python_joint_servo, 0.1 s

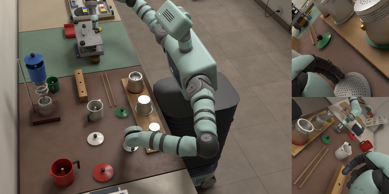R joints 87 95 -45 91 -81 113 89, 468 -335 256, 0 0 -100, 10 100 0, 40, tips 13 4 97, 13 75 97, 6 37 62. L joints 57 92 -51 116 -75 67 97, 430 270 16, 1 0 -100, 0 100 0, 54, tips 12 -5 104, 18 -71 105, 3 -73 105. Torso joints 147. Base. Camera 655 1101 1177, -23 -67 -70, -96 28 4
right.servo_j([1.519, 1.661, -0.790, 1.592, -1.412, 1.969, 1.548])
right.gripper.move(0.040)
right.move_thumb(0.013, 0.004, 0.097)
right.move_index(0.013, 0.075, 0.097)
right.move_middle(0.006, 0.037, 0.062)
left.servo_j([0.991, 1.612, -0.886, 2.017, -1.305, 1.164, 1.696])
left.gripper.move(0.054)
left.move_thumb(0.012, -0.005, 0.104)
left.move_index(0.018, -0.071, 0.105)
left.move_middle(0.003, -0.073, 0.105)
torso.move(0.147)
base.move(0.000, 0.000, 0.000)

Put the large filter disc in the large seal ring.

right.servo_j([1.519, 1.663, -0.789, 1.593, -1.411, 1.969, 1.548])
right.gripper.move(0.039)
left.servo_j([0.996, 1.620, -0.882, 2.023, -1.304, 1.174, 1.700])
left.gripper.move(0.039)
left.move_thumb(0.013, -0.021, 0.103)
left.move_index(0.018, -0.060, 0.104)
left.move_middle(0.003, -0.068, 0.105)
